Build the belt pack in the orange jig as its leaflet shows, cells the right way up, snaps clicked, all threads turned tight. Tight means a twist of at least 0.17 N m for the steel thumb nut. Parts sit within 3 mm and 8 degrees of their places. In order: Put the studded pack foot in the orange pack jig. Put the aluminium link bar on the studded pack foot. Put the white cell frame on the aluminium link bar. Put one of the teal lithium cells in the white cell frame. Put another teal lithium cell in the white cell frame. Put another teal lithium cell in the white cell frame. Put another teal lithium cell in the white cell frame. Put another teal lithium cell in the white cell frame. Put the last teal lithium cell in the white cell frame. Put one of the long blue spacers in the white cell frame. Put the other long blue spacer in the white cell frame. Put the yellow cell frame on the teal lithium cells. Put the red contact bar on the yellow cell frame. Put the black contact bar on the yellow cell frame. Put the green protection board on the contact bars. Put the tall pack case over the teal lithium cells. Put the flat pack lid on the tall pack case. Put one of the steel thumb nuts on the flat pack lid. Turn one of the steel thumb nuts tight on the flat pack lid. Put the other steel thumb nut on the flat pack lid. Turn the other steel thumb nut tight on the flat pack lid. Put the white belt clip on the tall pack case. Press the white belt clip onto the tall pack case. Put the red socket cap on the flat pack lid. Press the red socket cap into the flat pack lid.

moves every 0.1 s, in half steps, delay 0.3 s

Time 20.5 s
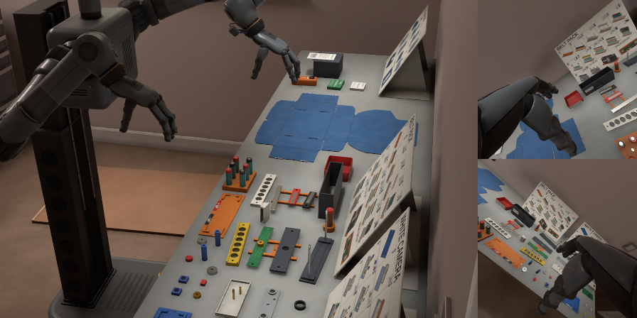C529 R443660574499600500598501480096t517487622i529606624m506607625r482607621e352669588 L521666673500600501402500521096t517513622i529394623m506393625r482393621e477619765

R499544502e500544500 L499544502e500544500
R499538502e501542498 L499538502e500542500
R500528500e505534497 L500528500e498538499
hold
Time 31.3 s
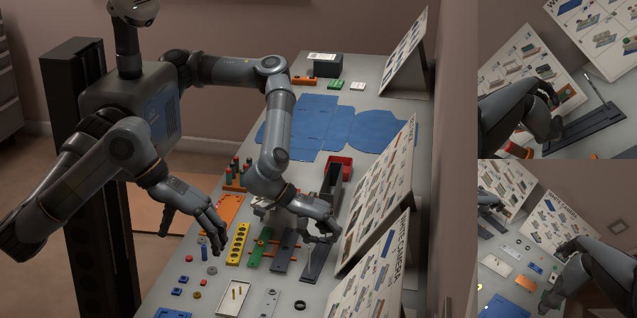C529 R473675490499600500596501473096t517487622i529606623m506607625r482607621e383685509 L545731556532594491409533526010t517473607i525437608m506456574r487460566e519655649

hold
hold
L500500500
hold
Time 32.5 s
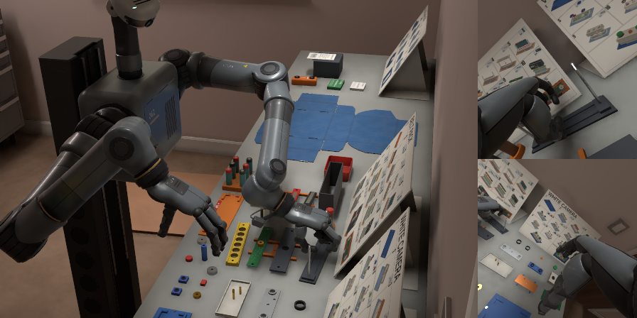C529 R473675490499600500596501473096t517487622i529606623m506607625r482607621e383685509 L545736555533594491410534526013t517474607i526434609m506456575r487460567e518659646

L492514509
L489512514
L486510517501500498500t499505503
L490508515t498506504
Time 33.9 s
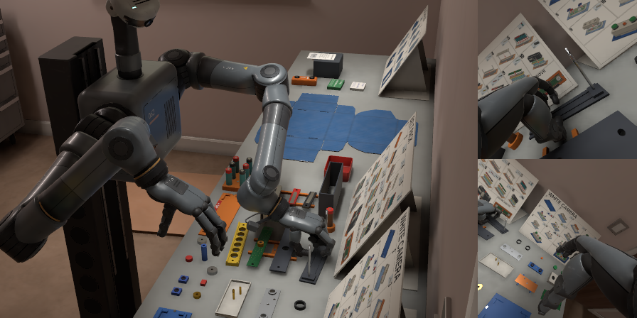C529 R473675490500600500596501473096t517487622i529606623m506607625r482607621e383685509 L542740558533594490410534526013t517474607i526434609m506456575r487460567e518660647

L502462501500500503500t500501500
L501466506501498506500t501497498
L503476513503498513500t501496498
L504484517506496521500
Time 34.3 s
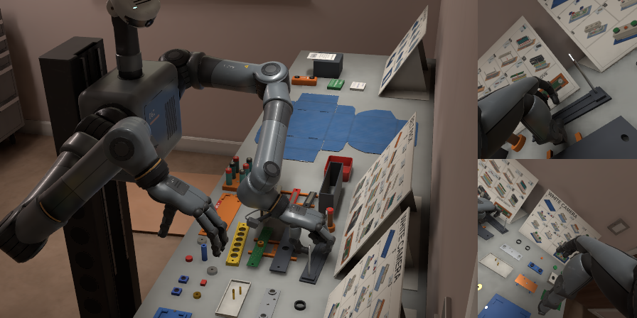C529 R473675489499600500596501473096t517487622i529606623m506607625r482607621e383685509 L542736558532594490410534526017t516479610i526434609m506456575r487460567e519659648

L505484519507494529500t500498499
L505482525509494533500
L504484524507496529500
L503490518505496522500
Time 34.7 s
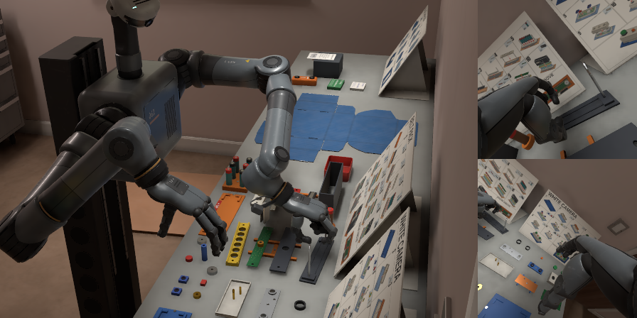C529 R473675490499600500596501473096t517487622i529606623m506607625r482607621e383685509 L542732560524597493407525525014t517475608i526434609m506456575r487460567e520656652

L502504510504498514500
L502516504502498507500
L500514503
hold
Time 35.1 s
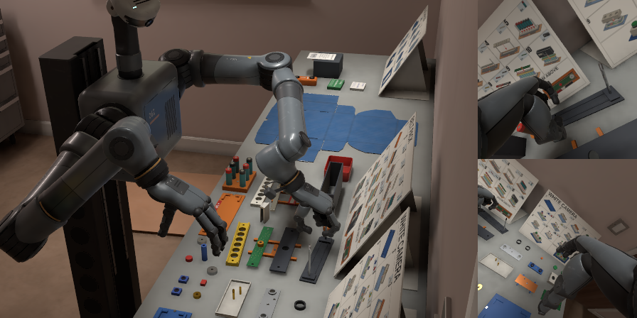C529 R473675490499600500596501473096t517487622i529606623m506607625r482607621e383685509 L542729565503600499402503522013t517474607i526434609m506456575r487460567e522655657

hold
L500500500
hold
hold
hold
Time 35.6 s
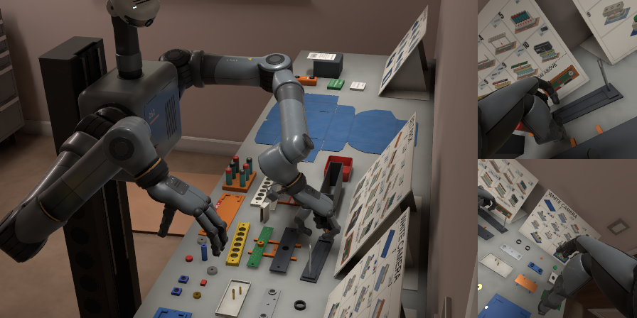C529 R473675490499600500596501473096t517487622i529606623m506607625r482607621e383685509 L542731566501600500402501521013t517474607i526434609m506456575r487460567e522656657

L499500494498502496500
L502500488497504487500
L502500481495504481500
L505502475493504474500
L504502473493506471500
L504502473493506471500
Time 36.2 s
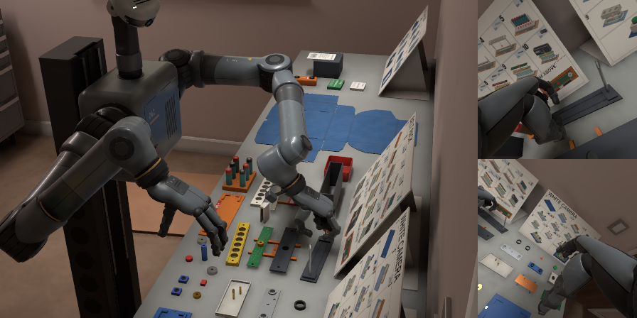C529 R473675490499600500596501473096t517487622i529606623m506607625r482607621e383685509 L543731565505600499403505523013t517474607i526434609m506456575r487460567e521656656

L504502480493504476500
L503504484496504483500
L502512491499502489500
L501518496
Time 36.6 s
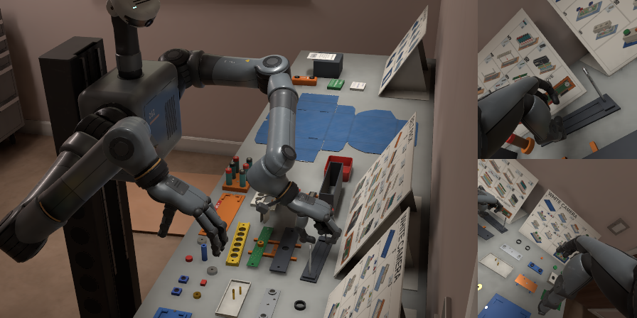C529 R473675489499600500596501473096t517487622i529606623m506607625r482607621e383685509 L544732559524597493407525526013t517474607i526434609m506456575r487460567e520656650

L498514499500500497500
hold
hold
hold
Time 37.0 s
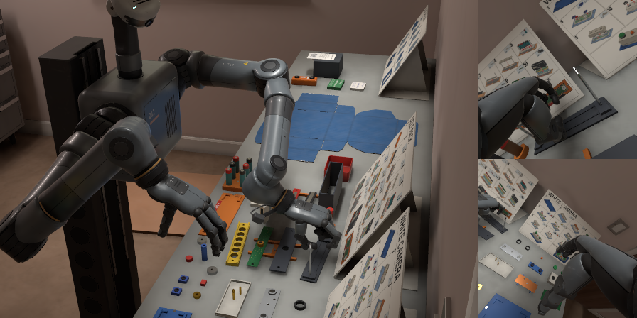C529 R473675490499600500596501473096t517487622i529606623m506607625r482607621e383685509 L545734556532594491410534526013t517474607i526434609m506456575r487460567e518657647

hold
L502516501
L503532503
L502534501
L499524502
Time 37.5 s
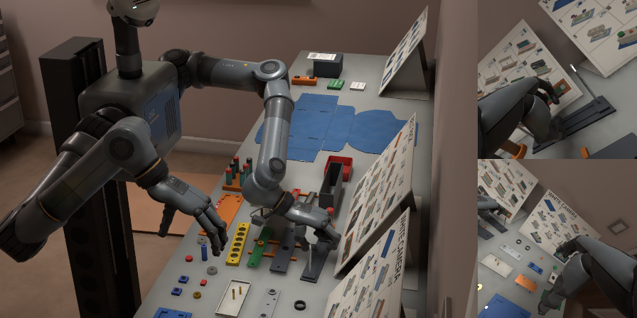C529 R473675490499600500596501473096t517487622i529606623m506607625r482607621e383685509 L545734556533594491410535526013t517474607i526434609m506456575r487460567e518657647

L488516505
L482514506
L486512504t500505503
L495508503500500500500
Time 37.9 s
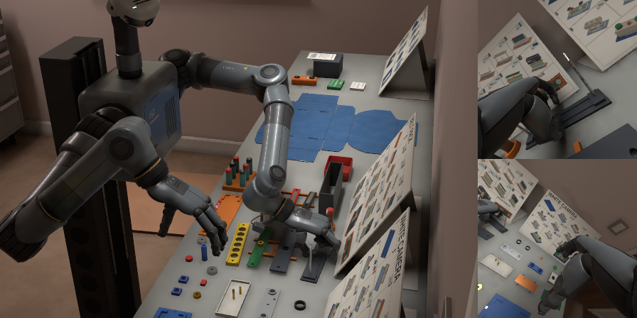C529 R473675490499600500596501473096t517487622i529606623m506607625r482607621e383685509 L545739556533594491410535526011t517472606i526434609m506456575r487460567e518660646

Lt500507504
hold
Lt500508504
Lt500508504
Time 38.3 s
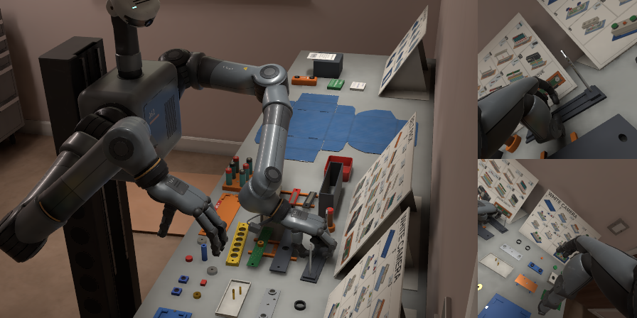C529 R473675490499600500596501473096t517487622i529606623m506607625r482607621e383685509 L543740557533594490410534526009t517470606i526434609m506456575r487460567e518660646

Lt500509504
Lt499509504
L497506500t499510504
L499490502e504500508
L499472502500500500500
L502464501499500502500t500503500
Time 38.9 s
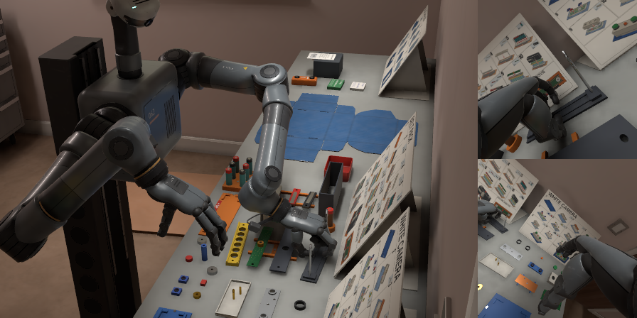C529 R473675490500600500596501473096t517487622i529606623m506607625r482607621e383685509 L543740557533594490410535526010t518472607i526434609m506456575r487460567e518660646

L502466504501498506500t500496498
L501476511504498514500t500494497
L502484517506496521500
L503484521508494528500t500497499
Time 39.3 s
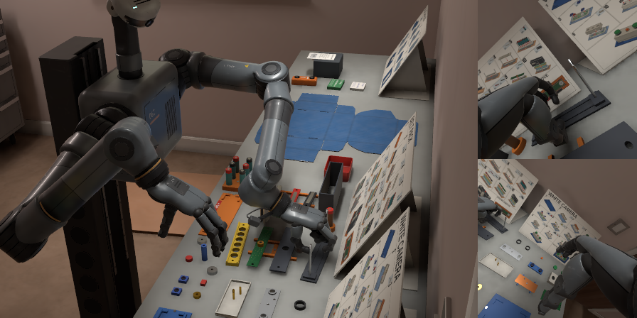C529 R473675489499600500596501473096t517487622i529606623m506607625r482607621e383685509 L543735557532594490409534526019t517481610i526434609m506456575r487460567e519658648

L504484524507492532500
L503486521507494529500
L503490518507496524500
L501504511503498515500
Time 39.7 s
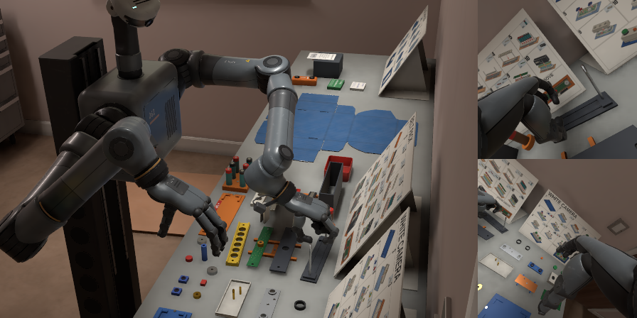C529 R473675489499600500596501473096t517487622i529606623m506607625r482607621e383685509 L543731561519598495405519524014t517475608i526434609m506456575r487460567e520656652

L502516507501498508500
L500514503
hold
hold
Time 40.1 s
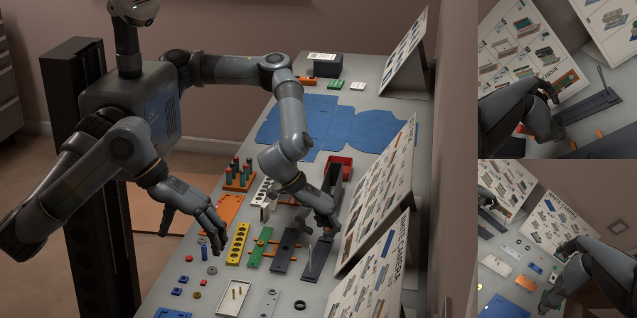C529 R473675490499600500596501473096t517487622i529606623m506607625r482607621e383685509 L543729565502600499402502521013t517474608i526434609m506456575r487460567e522656656

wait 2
L505494497
L511488493
L511496493
L508508496
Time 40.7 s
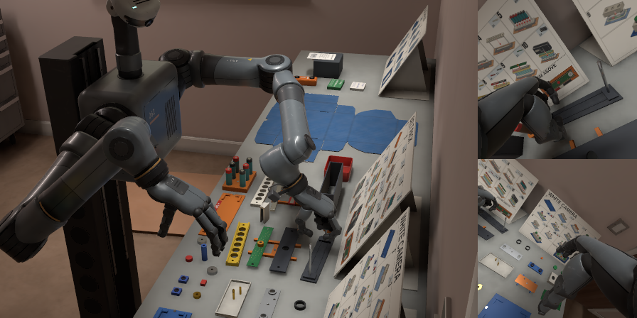C529 R473675490499600500596501473096t517487622i529606623m506607625r482607621e383685509 L543731565500600500402500521013t517474608i526434609m506456575r487460567e522657656

L504510498
hold
hold
L499500502
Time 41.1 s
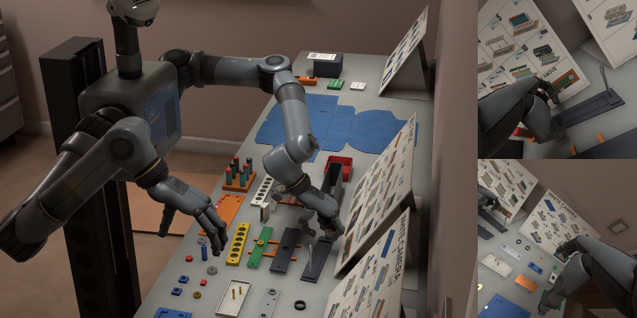C529 R473675489499600500596501473096t517487622i529606623m506607625r482607621e383685509 L545731564500600500402500521013t517474608i526434609m506456575r487460567e521657655

hold
hold
L502514501
L502528501501498498500
L500536503
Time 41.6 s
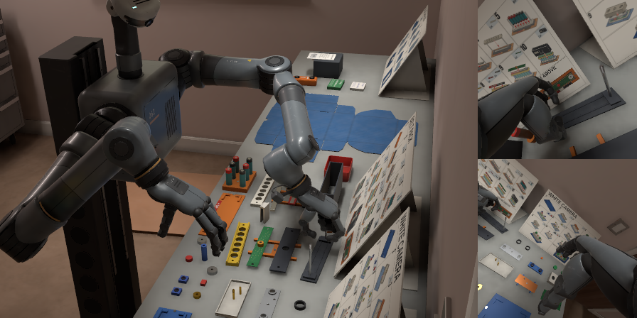C529 R473675490499600500596501473096t517487622i529606623m506607625r482607621e383685509 L545731564500600500402500521013t517474608i526434609m506456575r487460567e521657655

L500538503500500500500
L500534503
L499526502
L500512500
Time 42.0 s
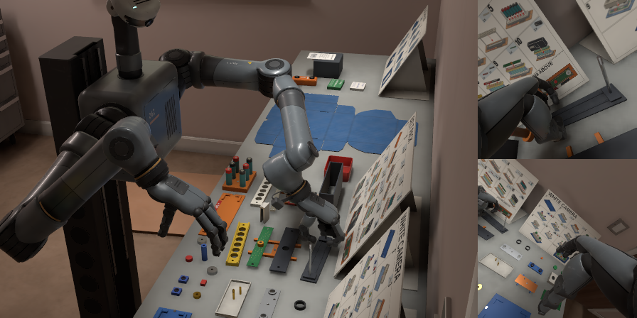C529 R473675490499600500596501473096t517487622i529606623m506607625r482607621e383685509 L545736564501600500402501520013t517474608i526434609m506456575r487460567e521659654

hold
Lt500499500i500502500
Lt500497500i499505500
Lt500496500
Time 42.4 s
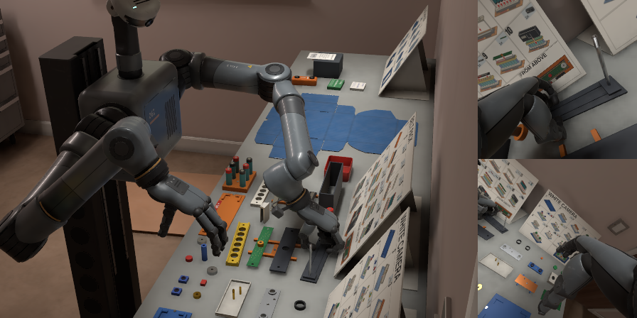C529 R473675490499600500596501473096t517487622i529606623m506607625r482607621e383685509 L545741564500600500402500520013t517474607i526434609m506456575r487460567e521662654

L500502500i499505500
Lt500497500i499505500
Li500502500
Lt501500500
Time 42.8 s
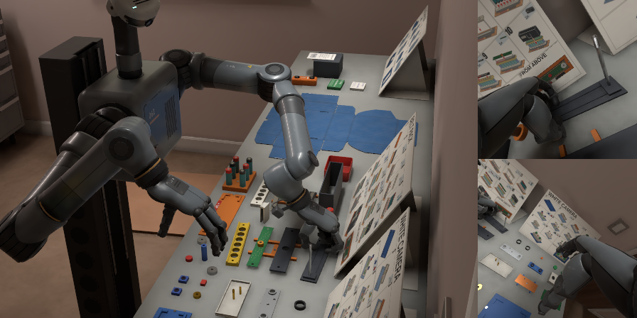C529 R473675490499600500596501473096t517487622i529606623m506607625r482607621e383685509 L545742564500600500402500520008t517472607i525438609m506456575r487460567e521662654

Lt501498499i500503498m500500498r500500498
L500502500t501496498i500505497m500500497r500500497
L499494502m500500497r500500497
L499484502t501494498i500507497m500500497r500500497
L500474500m500500497r500500497
L500468500m500500497r500500497
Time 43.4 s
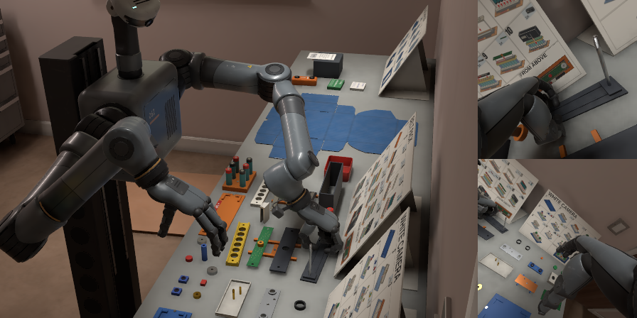C529 R473675490499600500596501473096t517487622i529606623m506607625r482607621e383685509 L545741564500600500402500520007t517471607i525439609m506456573r487460564e521662654

L500454500
L500440500m500500497r500500497
L500440500
L500452500
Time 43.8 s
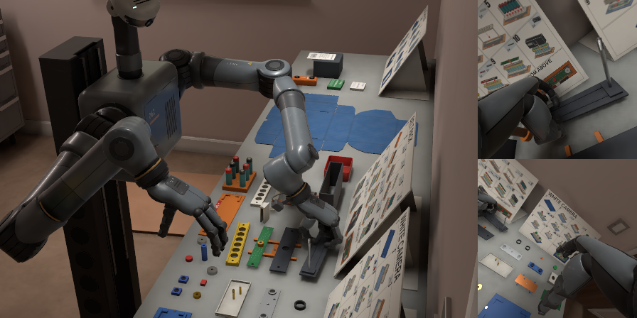C529 R473675490499600500596501473096t517487622i529606623m506607625r482607621e383685509 L545736564500600500402500520006t517471608i525440609m506456569r487460561e521660654

L500476500m500500497r500499498
L500496500
L500504500
Lm500499499r500498499
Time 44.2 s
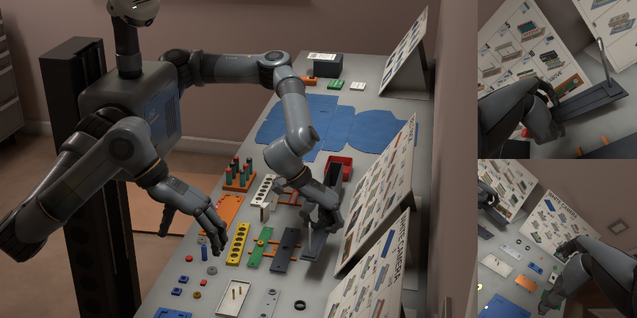C529 R473675490499600500596501473096t517487622i529606623m506607625r482607621e383685509 L545725564501600500402501520006t517471608i525440609m506456566r487460558e521654656

hold
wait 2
B496500500
B486500499
B472500497
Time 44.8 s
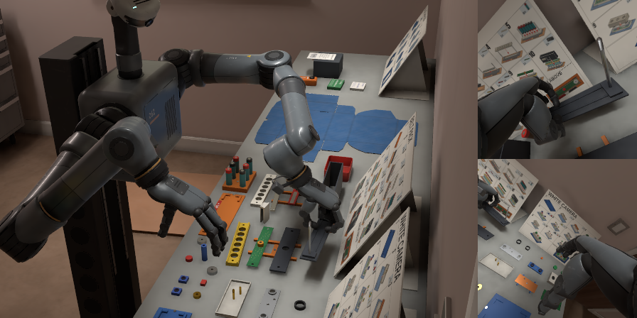C529 R473675490499600500596501473096t517487622i529606623m506607625r482607621e383685509 L545725564500600500402500520007t517471608i525440609m506455564r486457556e521654656

B458500495
B448500493
B442501493
B441501493
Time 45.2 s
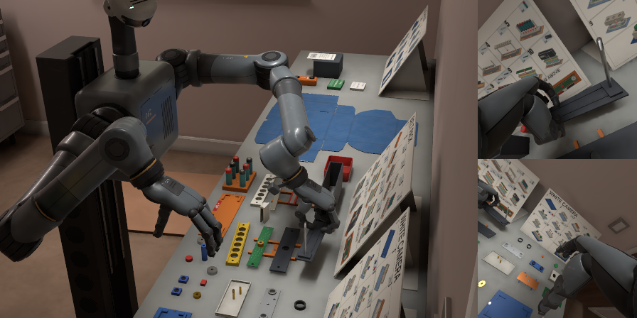C529 R469676491499600500596501472096t517487622i529606623m506607625r482607621e378685511 L541726565500600501402500521007t517471608i525440609m506455564r486457556e516654658

B444500495
B452500497
B464500497
B478500497
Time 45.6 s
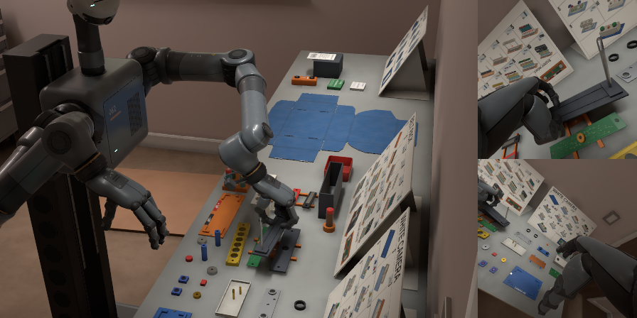C529 R444675496499600500596501470096t517487622i529606623m506607625r482607621e352685519 L518725569501600500403500523007t517471608i525440609m506455564r486457556e494654662

hold
hold
hold
hold
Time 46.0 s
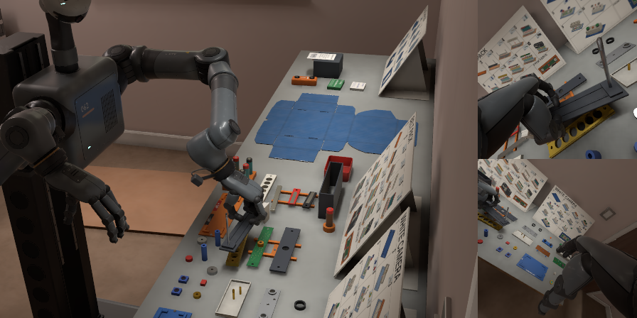C529 R423674502500600500595500469096t517487622i529606623m506607625r482607621e336685524 L498725574501600500403501524007t517471608i525440609m506455564r486457556e478654666

hold
hold
hold
hold
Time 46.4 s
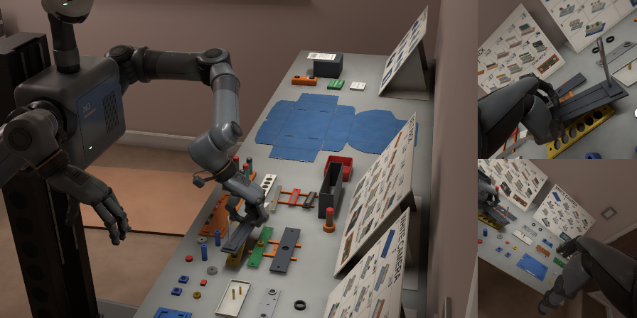C529 R425675501499600500595501469096t517487622i529606623m506607625r482607621e336685524 L500726573500600500403500524007t517471608i525440609m506455564r486457556e478654666

L496500517500498500500
L487498538
L478498562499496502500
L474500579499494502500
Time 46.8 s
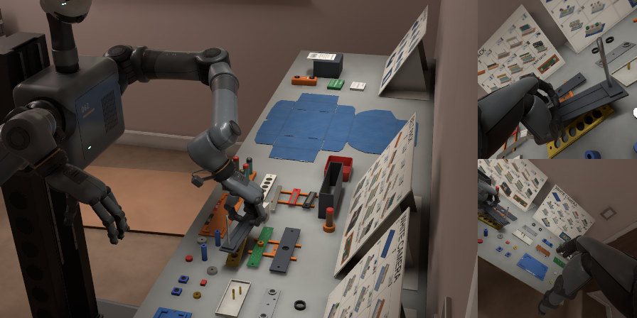C529 R425675501499600500595501469096t517487622i529606623m506607625r482607621e336685524 L499725573501600500403500524007t517471608i525440609m506455564r486457556e478654666

L472502591499492502500
L471500595499492502500
L468500596499492502500
L468500593500492503500
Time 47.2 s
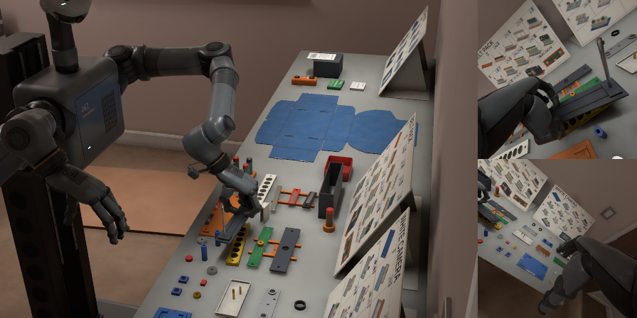C529 R424675501499600500595501469096t517487622i529606623m506607625r482607621e336685524 L495725585500600499402500521007t517471608i525440609m506455564r486457556e480651676

L474506579502492501500
L479512563502494501500
L485526547502496501500
L489534532
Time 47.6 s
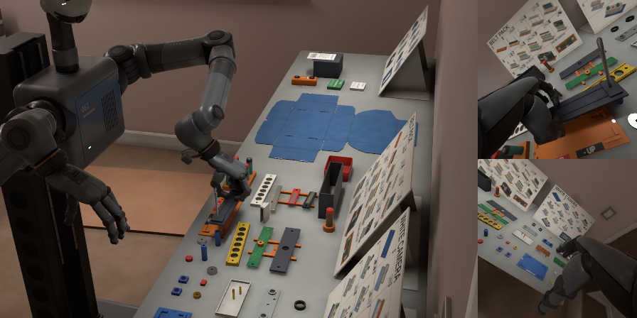C529 R425675501499600500595501469096t517487622i529606623m506607625r482607621e336685524 L489725605500600498401500515007t517471608i525440609m506455564r486457556e481648693

L493538518500498500500
L499536507
L499522502
hold
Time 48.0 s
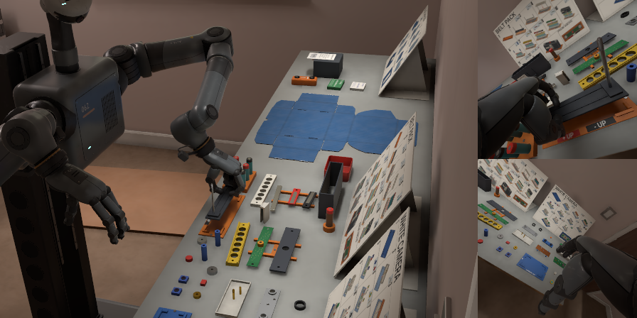C529 R425675501499600500595501469096t517487622i529606623m506607625r482607621e336685524 L485730616499600498401500512007t517471608i525440609m506455564r486457556e480649701

hold
hold
hold
L500512500
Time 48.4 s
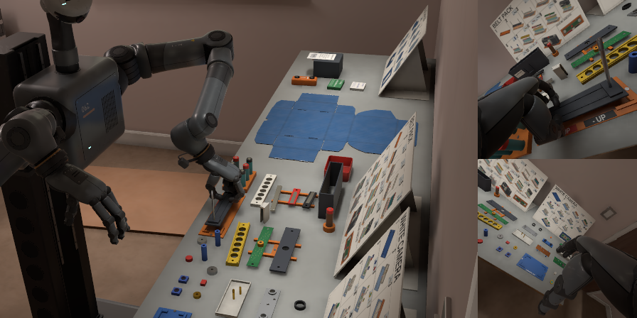C529 R425675501499600500595501469096t517487622i529606623m506607625r482607621e336685524 L485735617500600498401500511007t517471608i525440609m506455564r486457556e480651700

L499524502500498503500
L499526502
L502518501
hold
L499502502
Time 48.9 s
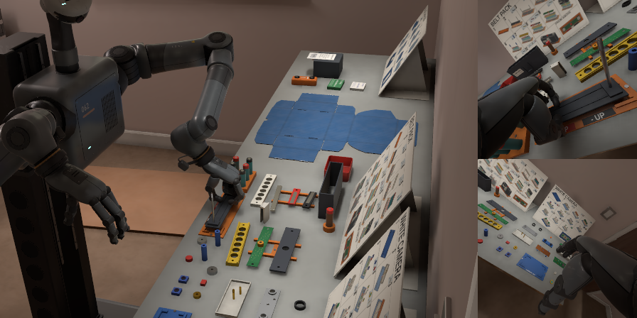C529 R425675501499600500595501469096t517487622i529606623m506607625r482607621e336685524 L484738617499600499401499511007t517471608i525440609m506455564r486457556e480653700

hold
hold
hold
Lt501497499i500503499
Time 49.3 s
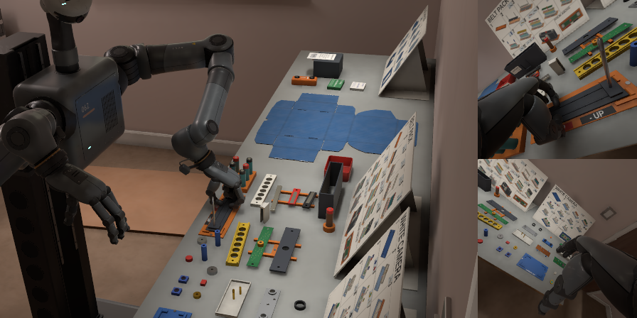C529 R425675501499600500595501469096t517487622i529606623m506607625r482607621e336685524 L485740617498600498401499510007t517471608i525440609m506455564r486457556e480654699

L500498500t501500500i500501500
Lt500501500i500499500
Lt500502500i500498500
Lt499503500i500497500
L500496500t500502500i500496500m500501505r500502504
L500478500t501500500m500502507r500501505
L500456500m500502508r500501505
L500434500t500499500m500500506r500501506
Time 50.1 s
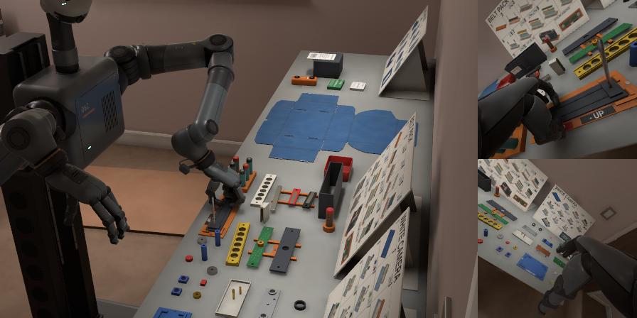C529 R425675501499600500595501469096t517487622i529606623m506607625r482607621e336685524 L485740617498600499401498510011t517473608i525438609m506455564r486457556e480654699

L504424501m500499504
L515434504r500501504
L526454509
L550472515501498498500m500500501
